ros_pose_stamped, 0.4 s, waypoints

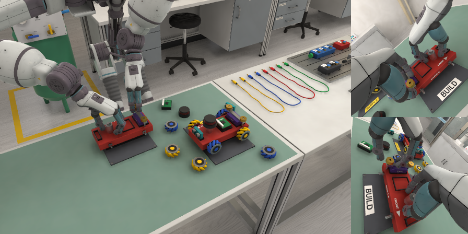R 562 -284 76, 0 0 -100, 65 76 0, 37, tips 21 30 153, 34 87 154, 9 87 154. L 521 -157 110, 4 -2 -100, -96 28 -4, 35, tips 22 -30 153, 34 -85 154, 9 -86 155. Base. Camera 1369 -455 780, -67 38 -64, 50 86 -1
right_pose: {position: {x: 0.5623, y: -0.2839, z: 0.0759}, orientation: {x: -0.346, y: -0.938, z: 0.000, w: 0.003}}
right_gripper: {position: 0.0365}
right_thumb: {thumb_x: 0.0213, thumb_y: 0.0301, thumb_z: 0.1530}
right_index: {index_x: 0.0335, index_y: 0.0866, index_z: 0.1545}
right_middle: {middle_x: 0.0087, middle_y: 0.0874, middle_z: 0.1544}
left_pose: {position: {x: 0.5205, y: -0.1570, z: 0.1104}, orientation: {x: -0.599, y: 0.800, z: -0.021, w: 0.009}}
left_gripper: {position: 0.0351}
left_thumb: {thumb_x: 0.0219, thumb_y: -0.0301, thumb_z: 0.1534}
left_index: {index_x: 0.0335, index_y: -0.0854, index_z: 0.1545}
left_middle: {middle_x: 0.0089, middle_y: -0.0859, middle_z: 0.1548}
base: {forward: 0.0000, left: 0.0000, turn_left: 0.000}

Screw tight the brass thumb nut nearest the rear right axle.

right_pose: {position: {x: 0.5629, y: -0.2838, z: 0.0648}, orientation: {x: -0.345, y: -0.938, z: 0.002, w: 0.003}}
right_gripper: {position: 0.0464}
right_thumb: {thumb_x: 0.0193, thumb_y: 0.0262, thumb_z: 0.1540}
right_index: {index_x: 0.0354, index_y: 0.0981, index_z: 0.1562}
right_middle: {middle_x: 0.0093, middle_y: 0.0876, middle_z: 0.1549}
left_pose: {position: {x: 0.5208, y: -0.1573, z: 0.1084}, orientation: {x: -0.751, y: 0.660, z: -0.015, w: 0.015}}
left_thumb: {thumb_x: 0.0218, thumb_y: -0.0296, thumb_z: 0.1533}
left_middle: {middle_x: 0.0088, middle_y: -0.0860, middle_z: 0.1549}
base: {forward: 0.0001, left: 0.0000, turn_left: 0.000}
